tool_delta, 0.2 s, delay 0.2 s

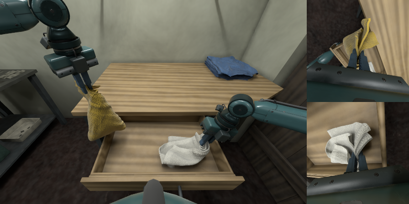R 211 428 273, -28 96 0, 96 28 -4, 7. L -223 203 333, -1 100 8, 64 -5 77, 8. Base. Head 0 38. Camera 1181, 0 62 79, 100 0 0

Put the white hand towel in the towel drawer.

R501514510502500495498 L500500500500500500498
